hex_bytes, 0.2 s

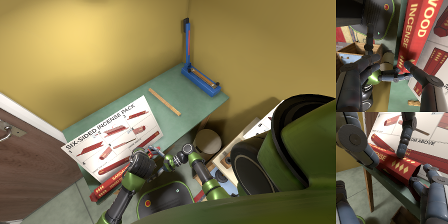R -102 828 189, -98 14 14, 11 -22 97, 126, tips 0 -104 126, 12 74 146, -12 32 148. L -99 774 176, 17 98 7, -63 6 77, 52, tips 0 35 146, 12 -34 147, -12 -34 147. Base. Head -20 57. Camera 1661, 0 85 53, 100 -1 0

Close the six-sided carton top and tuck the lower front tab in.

80080080080080080000F8008008008008008008008197E18007EE80280080080092D800800800800800800800800800800800800800800
